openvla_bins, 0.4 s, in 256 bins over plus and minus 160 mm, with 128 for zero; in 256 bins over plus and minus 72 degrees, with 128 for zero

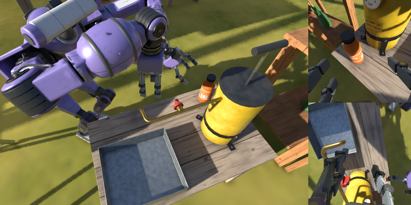R -9 -65 671, 0 59 81, 12 -80 58, 68. L 199 -153 971, 73 58 36, -34 76 -55, 128. Camera 903, 0 -58 -81

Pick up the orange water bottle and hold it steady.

132 110 133 128 169 186 135 143 148 161 121 144 114 255
